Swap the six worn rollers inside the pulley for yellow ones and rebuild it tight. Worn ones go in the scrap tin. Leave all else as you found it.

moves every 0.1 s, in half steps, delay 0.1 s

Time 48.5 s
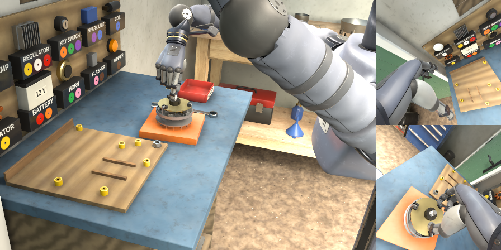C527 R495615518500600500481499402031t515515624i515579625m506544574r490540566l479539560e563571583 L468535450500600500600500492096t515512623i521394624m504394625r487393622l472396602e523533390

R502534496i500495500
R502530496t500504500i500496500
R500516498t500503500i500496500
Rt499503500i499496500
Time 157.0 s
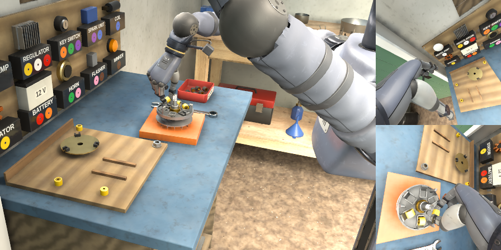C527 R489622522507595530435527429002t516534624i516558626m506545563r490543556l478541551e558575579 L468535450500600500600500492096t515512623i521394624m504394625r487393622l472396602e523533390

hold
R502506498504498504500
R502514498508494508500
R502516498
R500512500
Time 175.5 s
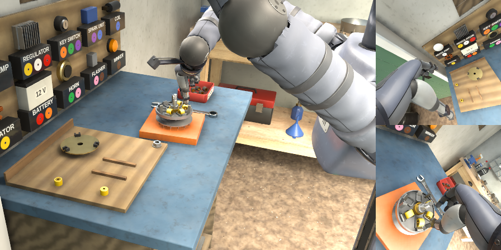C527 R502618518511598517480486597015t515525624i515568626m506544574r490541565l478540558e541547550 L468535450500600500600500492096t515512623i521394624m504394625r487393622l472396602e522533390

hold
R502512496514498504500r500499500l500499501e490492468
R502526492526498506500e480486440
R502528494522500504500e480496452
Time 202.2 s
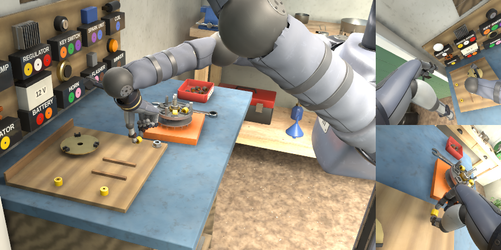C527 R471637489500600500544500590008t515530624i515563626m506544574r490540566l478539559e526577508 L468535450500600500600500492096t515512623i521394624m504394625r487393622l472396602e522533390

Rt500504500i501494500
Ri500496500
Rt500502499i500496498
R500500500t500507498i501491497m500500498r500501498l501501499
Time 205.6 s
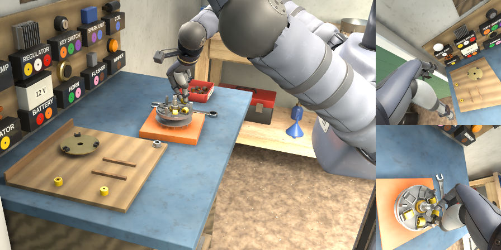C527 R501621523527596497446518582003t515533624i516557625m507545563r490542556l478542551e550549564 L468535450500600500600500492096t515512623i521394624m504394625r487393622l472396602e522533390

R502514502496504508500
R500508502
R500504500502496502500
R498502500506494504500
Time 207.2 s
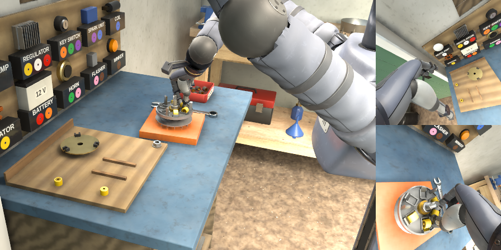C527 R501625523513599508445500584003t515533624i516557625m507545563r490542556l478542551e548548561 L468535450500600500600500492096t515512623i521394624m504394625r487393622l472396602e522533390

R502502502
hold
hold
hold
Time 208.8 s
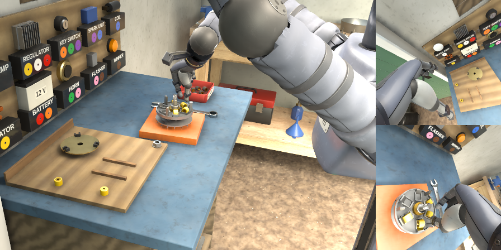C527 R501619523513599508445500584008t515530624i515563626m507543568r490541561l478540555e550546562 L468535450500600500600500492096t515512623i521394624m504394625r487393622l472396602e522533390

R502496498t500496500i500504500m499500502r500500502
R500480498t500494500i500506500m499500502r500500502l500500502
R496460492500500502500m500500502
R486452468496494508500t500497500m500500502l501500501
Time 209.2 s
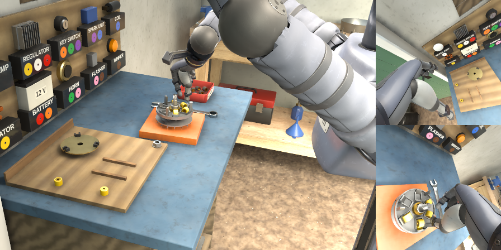C527 R501618523513599508445500584013t515527624i515567626m506543570r490540565l478540558e551545562 L468535450500600500600500492096t515512623i521394624m504394625r487393622l472396602e522533390

R476456440492488512500m500500502e492478472
R464472414488484516500m500500502l501499501e480484458
R456488398484482520500m500501502e470496452
R452504394482480520500e464510452
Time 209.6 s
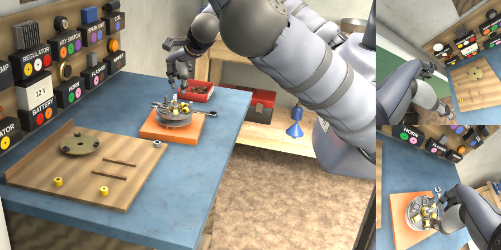C527 R497609514506600505441500581017t515524624i515570626m506543573r490540566l479540559e549541556 L468535450500600500600500492096t515512623i521394624m504394625r487393622l472396602e522533390

R452512394482480520500e462516452
R452522396482480520500e460524448
R452526396480480518500e464528452
R454530396480480518500e464534452
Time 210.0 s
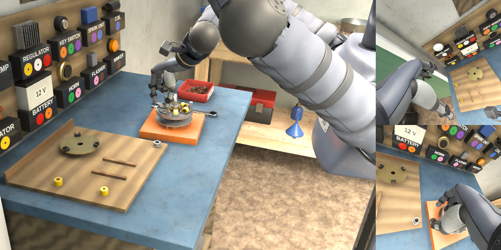C527 R485611488490599491428500570017t515524624i515570626m506544574r490540566l479539560e541544546 L468535450500600500600500492096t515512623i521394624m504394625r487393622l472396602e522533390

R454532396478482518500e466538452
R452536398478482516500e468542454
R452540400478480516500e468550452
R452542400478480516500e472552452
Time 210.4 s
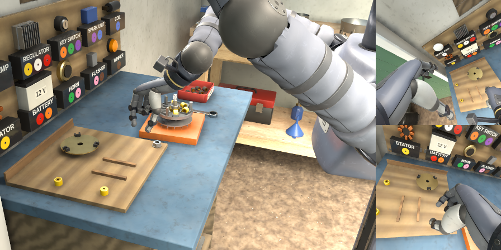C527 R474618465482595474419500559017t515524624i515570626m506544574r490540566l479539560e533551535 L468535450500600500600500492096t515512623i521394624m504394625r487393622l472396602e522533390

R454546402478482514500e474560448
R456550410480484512500e478562450
R460550420480484512500e482574462
R472546440484488510500e486580474
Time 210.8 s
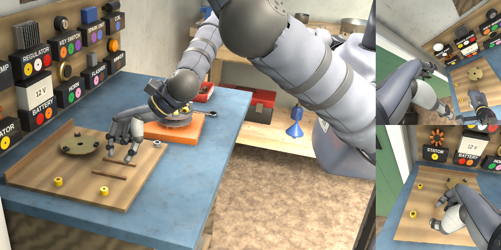C527 R465626446478589459413500549017t515524624i515570626m506544574r490540566l479539560e528563523 L468535450500600500600500492096t515512623i521394624m504394625r487393622l472396602e522533390

R482538464490492506500e492570488
R490522484e498542498
Re500514500
hold
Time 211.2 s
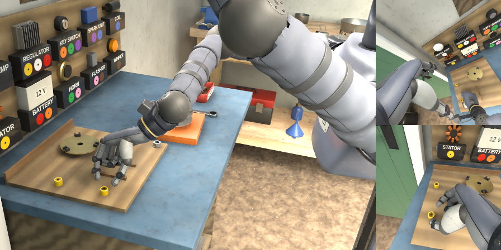C527 R460634434477583449409500541017t515524624i515570626m506544574r490540566l479539560e526577519 L468535450500600500600500492096t515512623i521394624m504394625r487393622l472396602e522533390

hold
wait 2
R500500502
R500500502
hold
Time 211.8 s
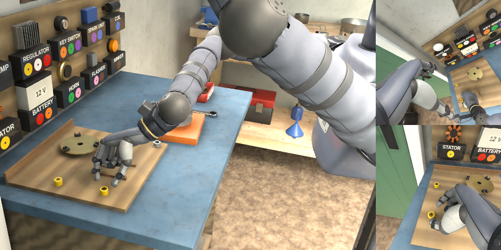C527 R459634434476583449409500542017t515524624i515570626m506544574r490540566l479539560e526577520 L468535450500600500600500492096t515512623i521394624m504394625r487393622l472396602e522533390

hold
R498514490t500504500i500495500e498524494
R496528480498500500500i500494500e498546482
R496526484t500504500i500494500e500544488
R498514494t500504500i500494500e500528494
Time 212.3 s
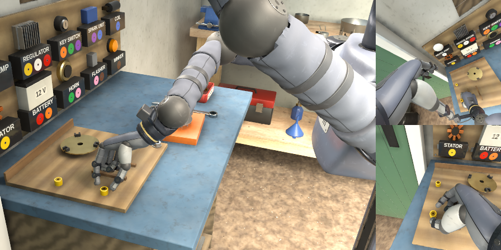C527 R459637432477583449409500542013t515527624i515566626m506544574r490540566l479539560e526582518 L468535450500600500600500492096t515512623i521394624m504394625r487393622l472396602e522533390

R500504500500500500500i500494500e500514498
Rt500504500i501493499
Rt500501500i500497499
Rt501506499i501494498m500500499r500500499l500500499
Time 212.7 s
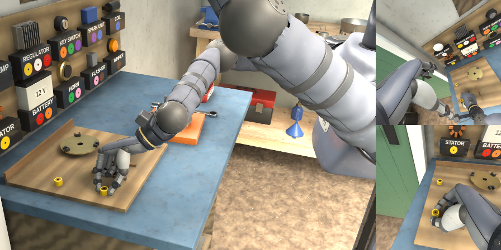C527 R459639431477583449409500542007t515530624i516560626m506544574r490540566l479539560e526585518 L468535450500600500600500492096t515512623i521394624m504394625r487393622l472396602e522533390

Rt501511497i502489497m500500497r500500497l500500497
R502498500t501509497i502491497
R502488506504500498500t500510497i501490497m500500497r500500497l501500497e500502504
R502476516510500496500m500500497r500500497e500500508
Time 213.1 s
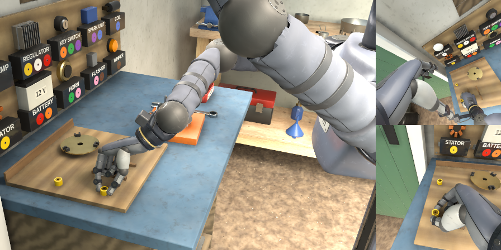C527 R459639431477583449409500542006t515530624i516559626m506544572r490540564l479539557e526585518 L468535450500600500600500492096t515512623i521394624m504394625r487393622l472396602e522533390

R506470536522500490500t501510497m500500497r500500497l501501498e500502510
R510470556536500484500i502490497m500500497r500500497l500500498e502494514
R514478576548500478500t502511497i502489496m500500497r500500497l500500498
R516484586554500474500t502512497i502487496m500500497l500500498
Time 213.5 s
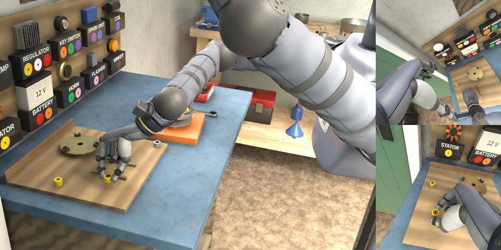C527 R460634439483591463409500542006t515531624i516559626m506544568r490540560l479540555e526585520 L468535450500600500600500492096t515512623i521394624m504394625r487393622l472396602e522533390

R516490590558500474500t502513496i502486495m500500497r500501498l500501498e498472494
R518496592560498472500m500500497e500486490
R518504592560498472500r499501498l500501499e500480486
R516508592560500474500e500488484
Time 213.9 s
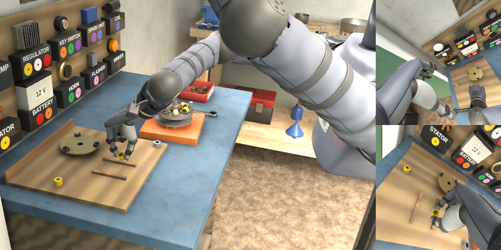C527 R465632460502600502409500541005t515531624i516558626m507544564r491541558l479540552e526579519 L468535450500600500600500492096t515512623i521394624m504394625r487393622l472396602e522533390

R514510586556500476500e498510484
R514516576550500478500t502513497i502487496m500501499r500502499l500501499
R512520564542500482500
R510524552534500486500e500524492
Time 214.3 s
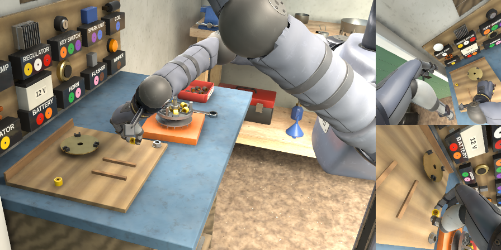C527 R469634479519589541409500541006t515531624i516559626m507545563r490542556l478541551e526579517 L468535450500600500600500492096t515512623i521394624m504394625r487393622l472396602e522533390

R508524534522500490500e500534496
R504524520512500494500e502530500
R502514510506500498500e500516498
hold
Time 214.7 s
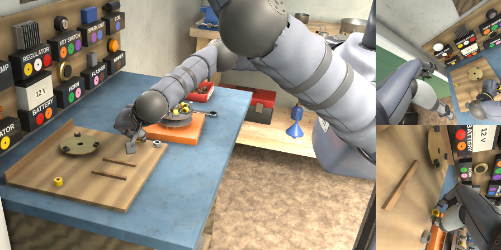C527 R471638488526579555409501541006t515531624i516559626m507545563r490543556l478542551e526585516 L468535450500600500600500492096t515512623i521394624m504394625r487393622l472396602e522533390

hold
hold
Rt502510497i502490496
R500502500500498500500t501503499i501497499
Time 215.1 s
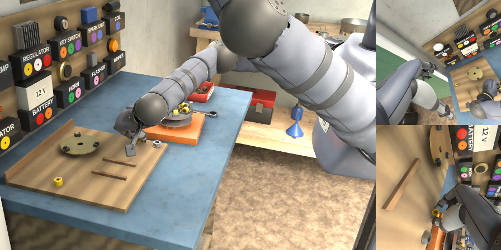C527 R471639488526578557409500541006t515531624i516559626m507545563r490543556l478542551e526585516 L468535450500600500600500492096t515512623i521394624m504394625r487393622l472396602e522533390

Rt500499500i500501500
R500498502t500498500i499502500
R500484502496496500500t500497500i499503500
R502470502492486502500t500496500i499504500
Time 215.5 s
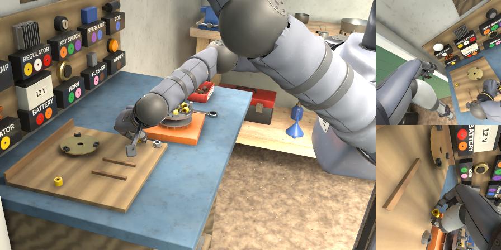C527 R471639488526578557409500541009t515529624i516561626m507545563r490543556l478542551e526585516 L468535450500600500600500492096t515512623i521394624m504394625r487393622l472396602e522533390

R504464502486468506500t500494500i499508500m500498504r500498504l500498504
R506466502480452506500t501498500m500499504r500499504l500499503
R506472504474442504500i500504499m500499507r500498507l501498506
R504478506472436502500t500501500m500500504
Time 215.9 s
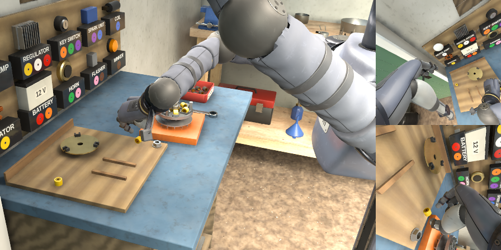C527 R471633488511584554402500520017t515524624i515568626m507544566r490541559l478540554e527581529 L468535450500600500600500492096t515512623i521394624m504394625r487393622l472396602e522533390

R504484508470434498500r500500503l500500503e538496612
R504486506470434494500i500499500m500500502r500500502l500500502e544500602
R504488506472434490500r500500502e546504590
R502494508472432486500m500500502
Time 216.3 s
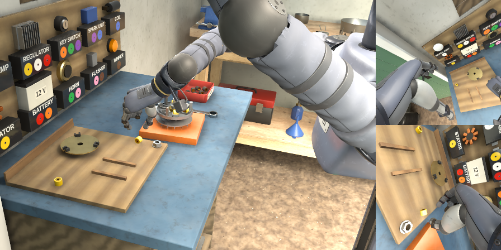C527 R471629489490593535404500472016t515525624i515569625m507544570r490541564l478539558e535580552 L468535450500600500600500492096t515512623i521394624m504394625r487393622l472396602e522533390

R498498508474432484500m499500502r500500501l501500501
R496500508476434482500m499500502
R496506506478438480500m500500502
R496510504482442480500m500500502
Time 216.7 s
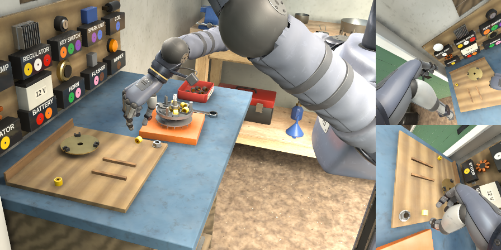C527 R471628490489599512429501429016t515525624i515568625m506543573r490540566l479539559e542583564 L468535450500600500600500492096t515512623i521394624m504394625r487393622l472396602e522533390

R496518502488454484500
R498524498492470490500
R500518498496484494500
hold
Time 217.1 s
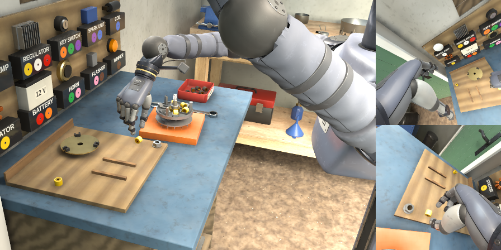C527 R471632490499600500456500410016t515525624i515569625m506543574r490540566l479539560e541589561 L468535450500600500600500492096t515512623i521394624m504394625r487393622l472396602e522533390

hold
hold
R504518496502504500500t500504500i500496500
R508532494
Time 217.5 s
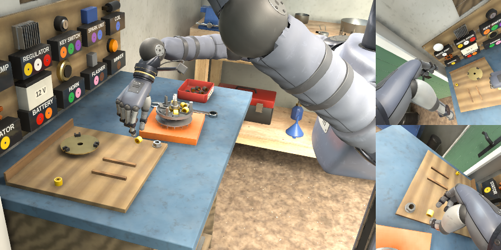C527 R471632490500600499459500409016t515525624i515569625m506543574r490540566l479539560e541590561 L468535450500600500600500492096t515512623i521394624m504394625r487393622l472396602e522533390

R508530494t500504500i500495500
R502514498500502500500t500504500i500495500
R500504500t500504500i500495500
Rt500504500i501495500
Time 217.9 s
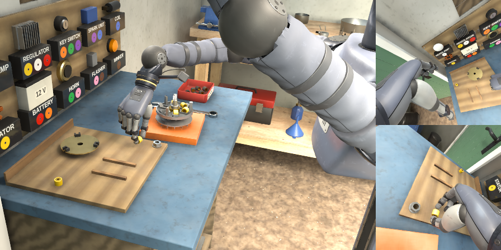C527 R472638489500600500457500410008t515530624i515563625m506543574r490540566l479539560e541592561 L468535450500600500600500492096t515512623i521394624m504394625r487393622l472396602e522533390

Rt500504500i501495500
R500500500t500504500i501495500
Rt500503499i500496499m500500499
R500498500t501508497i501491496m500500497r500500498l500500498
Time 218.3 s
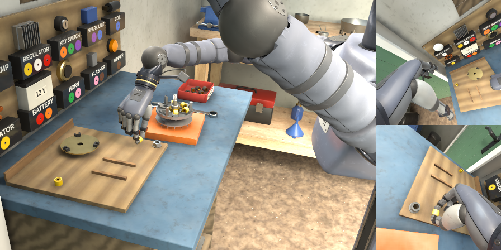C527 R472638489500600500456500410003t515533625i516559626m506543574r490540566l479539560e541592561 L468535450500600500600500492096t515512623i521394624m504394625r487393622l472396602e522533390

R502490506502500502500t501512496i502488495r500500497
R506476512504500502500m500500497r500500497l501500497
R516462526508498502500t501513496i502489496m500500497r500500497
R524450540512498502500m500500497r500500497l501500498e516462528
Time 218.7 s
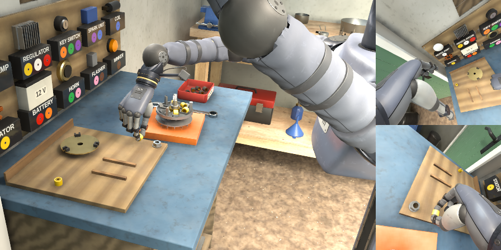C527 R472636490500600502456501410002t515533624i516558625m506544571r490540563l479539557e542591562 L468535450500600500600500492096t515512623i521394624m504394625r487393622l472396602e522533390

R532442556518498504500m500500497r500500497l500500498e524452536
R538438568522498504500e532450542
R542442576526496504500m500500497r500501497l500500498e536456542
R544452580526496504500e540460540
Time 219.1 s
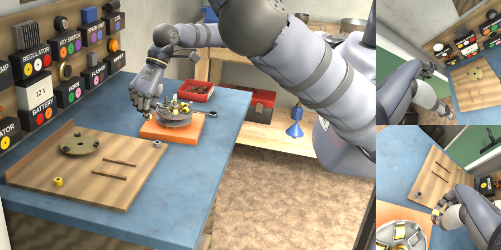C527 R478625499497599512458509410002t515534624i516558625m506544568r490540560l479539555e547582570 L468535450500600500600500492096t515512623i521394624m504394625r487393622l472396602e522533389

R538472572524496504500t502513496m500500497r500501498l500501498
R534496560520496502500
R522516540514498500500m500501498r499501498l500501499
R512528520506498500500
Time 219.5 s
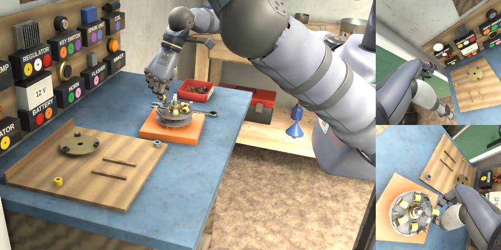C527 R487617517493595530460525412002t515534624i516558625m506544565r490541557l479540552e555576577 L468535450500600500600500492096t515512623i521394624m504394625r487393622l472396602e523534390

R504522506
R500508500m500500499r500502499l500501499
hold
hold
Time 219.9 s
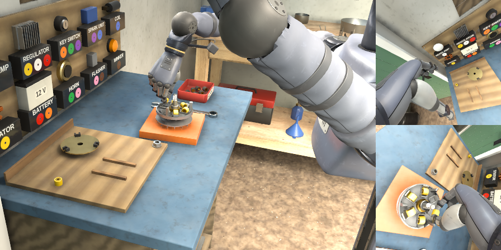C527 R488622520492594533460527412002t515534624i516558625m506545563r490543556l478541551e557578579 L468535450500600500600500492096t515512623i521394624m504394625r487393622l472396602e523534390

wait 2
R498508498502500500500
R498516498
R498516498
R498510498
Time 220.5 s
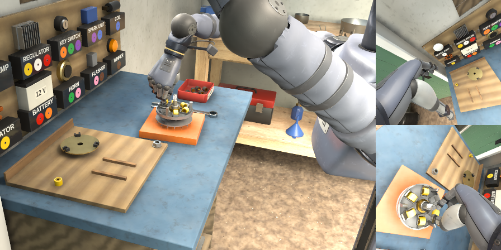C527 R488623520492594534460528413002t515534624i516558625m506545563r490543556l478542551e557578579 L468535450500600500600500492096t515512623i521394624m504394625r487393622l472396602e523534390

R500504498496496502500
R500502498490492504500
R502500502478494510500
R504502508468500514500
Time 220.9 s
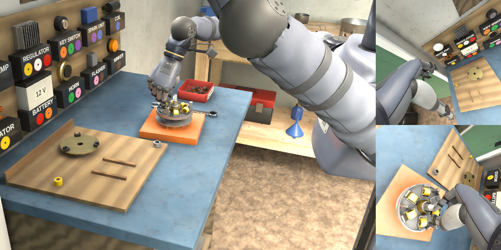C527 R488625519490595530463525411002t515534624i516558625m506545563r490543556l478542551e558580579 L468535450500600500600500492096t515512623i521394624m504394625r487393622l472396602e523534390

R504502510470502512500
R504502508476504510500
R500502504486502506500
hold
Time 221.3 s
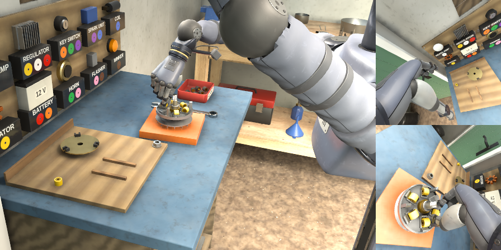C527 R488625520482598511461503408002t515534624i516558625m506545563r490543556l478542551e566585585 L468535451500600500600500492096t515512623i521394624m504394625r487393622l472396602e523534390

hold
hold
hold
hold
R502500498
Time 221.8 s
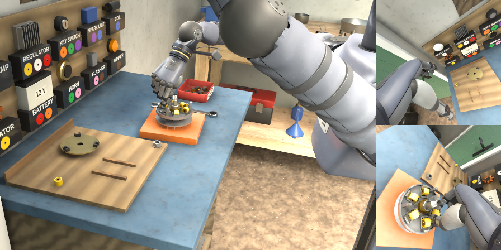C527 R488625520481598509461500408002t515534624i516558625m506545563r490543556l478542551e567586586 L468535450500600500600500492096t515512623i521394624m504394625r487393622l472396602e523534390

hold
R502500498
hold
hold
hold
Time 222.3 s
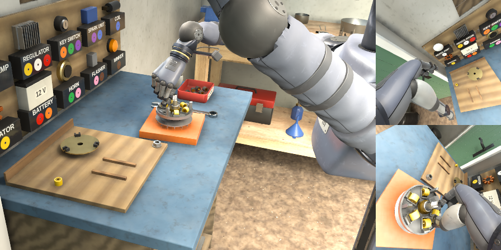C527 R488625520481598509461500408002t515534624i516558625m506545563r490543556l478542551e567586586 L468535450500600500600500492096t515512623i521394624m504394625r487393622l472396602e523534390

R500500502500512500500e506490504
R502500504500524500500
R504500508500538500500
R506500510500548500500
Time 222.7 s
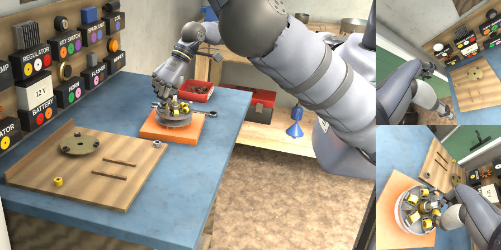C527 R488625521482598511450500413002t515534624i516558625m506545563r490543556l478542551e568584586 L468535450500600500600500492096t515512623i521394624m504394625r487393622l472396602e522533390

R508500510500548500500
R508500508500542500500
R504500506500532500500
R502500504500522500500
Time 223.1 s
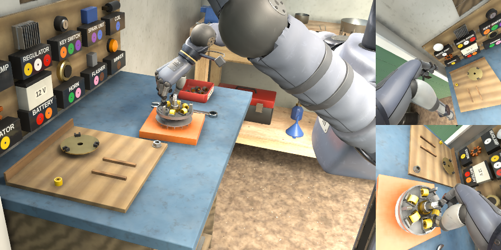C527 R490625523486598516425500434002t515534624i516558625m506545563r490543556l478542551e571583588 L468535450500600500600500492096t515512623i521394624m504394625r487393622l472396602e522533390

R502500502500512500500
hold
hold
Rt502509497i501491497
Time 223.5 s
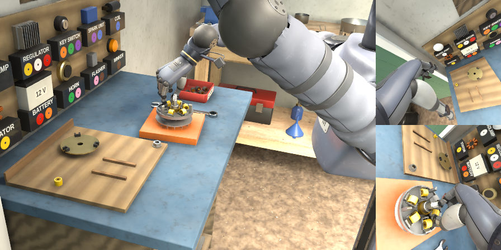C527 R490625523488598517420500440002t515534624i516558625m506545563r490543556l478542551e571583588 L468535450500600500600500492096t515512623i521394624m504394625r487393622l472396602e522533390

R500500500500498500500t500503499i500497499
R500498500500500500500t500499500i500501500
R500496500t500498500i500502500
R500486500t500498500i500502500
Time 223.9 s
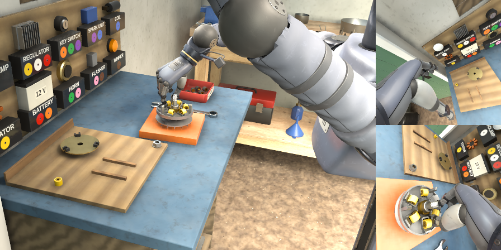C527 R490625523488598517420500440004t515533624i516560625m506545563r490543556l478542551e571583588 L468535450500600500600500492096t515512623i521394624m504394625r487393622l472396602e522533390

R502476500t500498500
R502472500i500501500
R500474498i500502500m500499505r500498504l500499504
R500484498i499502500m500499504l500499503
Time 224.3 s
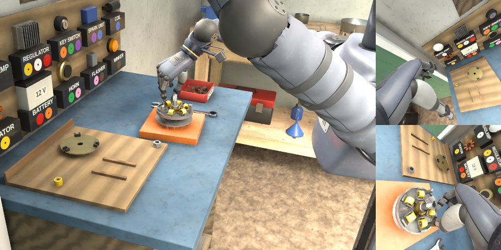C527 R490621523487598517420500440007t515531624i516561625m506545563r490543556l478541551e571582588 L468535450500600500600500492096t515512623i521394624m504394625r487393622l472396602e522533390

R500494500m500499508r500498506l501498506
Rl500500503
Rm500501504r500500504l500500503
R500496500t500495500i500505500m500500502r500500502
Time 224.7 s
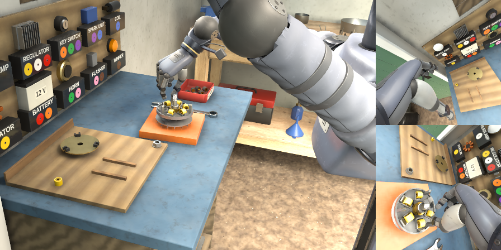C527 R490619523488598517420500440007t515530624i515563625m506543571r490541562l478540557e570581587 L468535450500600500600500492096t515512623i521394624m504394625r487393622l472396602e522533390

R500480500t500493500i500507500m500500502r500500502
R498462496500502500500m500500502r500500502l501500501e492476494
R486462480496508496500e474480486
R472474460492514494500r500499501e454484472
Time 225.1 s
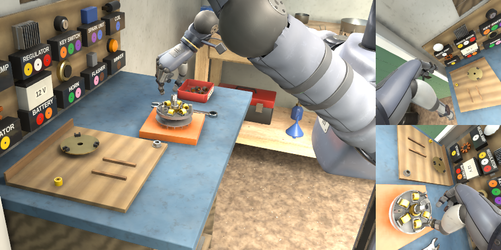C527 R490615523488598517420500441017t515524624i515569625m507543573r490541565l478540558e570579587 L468535450500600500600500492096t515512623i521394624m504394625r487393622l472396602e522533390

R452490436484524490500l500499501
R436500416480532488500
R428508404476536488500
R428514400474538490500
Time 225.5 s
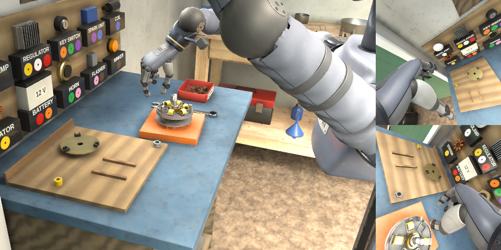C527 R481612510497600508411500455018t515524624i515570625m507544574r490540566l478539559e556577578 L468535450500600500600500492096t515512623i521394624m504394625r487393622l472396602e523534390

R426518400472538492500
R428522402472538494500
R428526402472540498500e446516414
R430528402472540500500
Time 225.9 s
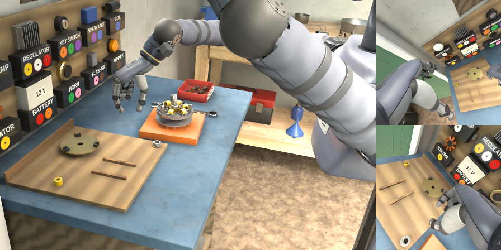C527 R464616486503599485401501484018t515524624i515570625m507544574r490540566l478539559e540580560 L468535450500600500600500492096t515512623i521394624m504394625r487393622l472396602e523534390

R430528402470538500500
R432532402470538502500
R432536404472538506500
R432538404472538508500e476528394
